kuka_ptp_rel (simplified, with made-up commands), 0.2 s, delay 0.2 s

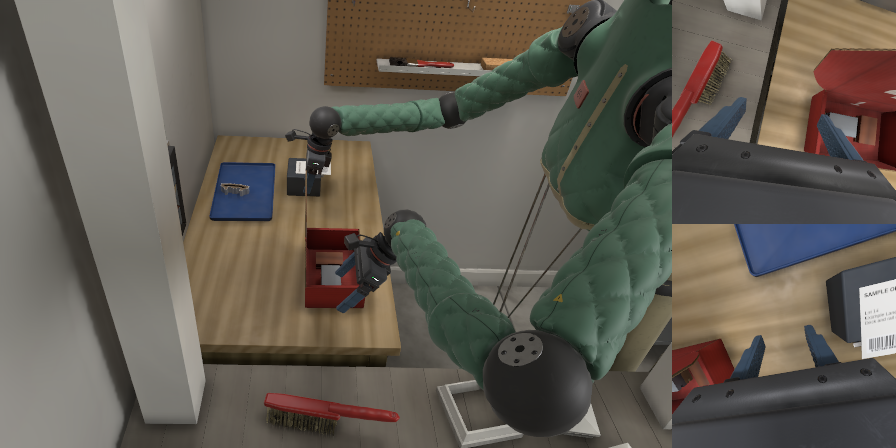R joints 28 40 -37 105 41 -91 35, 750 -287 897, 21 1 -98, 5 -100 0, 56. L joints 72 52 -107 128 25 -74 96, 634 189 940, 56 3 -82, 7 -100 0, 100. Torso joints 848. Base. Camera 663 1015 1771, 0 -79 -62, -100 -4 6

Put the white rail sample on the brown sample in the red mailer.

R: PTP_REL {A1 3.40, A2 -1.78, A3 -0.02, A4 -6.73, A5 0.08, A6 1.27, A7 -3.17}
L: PTP_REL {A1 0.00, A2 0.02, A3 0.00, A4 0.05, A5 -0.03, A6 -0.03, A7 0.02}
